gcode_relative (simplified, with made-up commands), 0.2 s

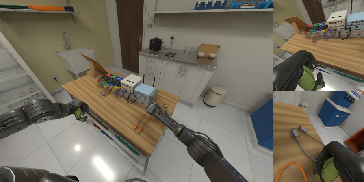R 570 -44 -6, 16 8 -98, 38 -93 -2, 0, tips 18 36 105, 20 49 106, 6 43 72, -10 40 64, -21 40 57. L 326 371 197, 10 -24 -97, -90 -43 1, 10, tips 17 -29 106, 18 -64 108, 7 -43 74, -10 -41 66, -21 -39 60. Base. Head 16 39. Camera 104 26 627, 75 21 -63, 27 -96 0

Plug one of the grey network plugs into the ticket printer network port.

T1 G91 G1 X0.0 Y0.0 Z0.0 A0.0 B0.0 C0.0 S0.3
T1 M100 (middle) 0.1 0.1 -2.8
T1 M100 (ring) 0.1 -0.1 -2.6
T1 M100 (little) 0.1 1.0 -1.3
